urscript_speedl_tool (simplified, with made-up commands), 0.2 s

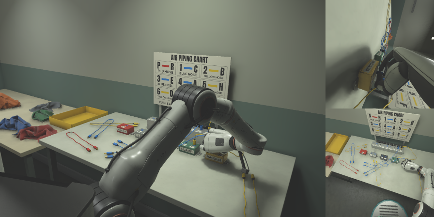R 261 544 1088, 14 48 86, -99 -2 17, 2, tips 23 51 154, 26 84 157, 9 64 88, -14 61 79, -31 60 72. Base. Camera 596, 0 30 95, 100 -1 0

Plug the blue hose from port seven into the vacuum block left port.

speedl(in_tool([-0.005, 0.003, -0.032, 0.00, 0.00, 0.00]), a=5)
rq_move(239)
set_thumb([0.001, -0.018, 0.000])
set_index([-0.005, 0.017, 0.000])
set_middle([0.000, -0.001, 0.037])
set_ring([0.001, -0.007, 0.012])
set_little([0.002, -0.020, 0.020])
set_base([0.000, 0.000, 0.00])
